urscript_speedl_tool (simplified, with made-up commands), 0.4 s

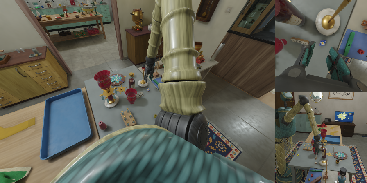R 111 642 720, 0 100 0, 89 0 45, 47. Base. Head -48 49. Camera 817, 0 76 65, 100 0 0

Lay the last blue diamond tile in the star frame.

speedl(in_tool([-0.020, 0.023, 0.218, -0.01, -0.02, 0.02]), a=5)
rq_move(148)
set_base([0.000, 0.000, 0.000])
set_head([0.00, 0.00])
